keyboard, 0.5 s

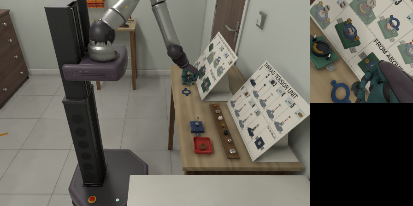R 204 669 1180, -2 100 -2, 94 2 33, 0, tips 17 37 106, 19 53 108, 6 45 64, -10 42 57, -22 41 53. Base. Camera 1563, 1 57 82, 100 -1 0

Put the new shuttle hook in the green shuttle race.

> d7 f3 w82 k1 e20 j1
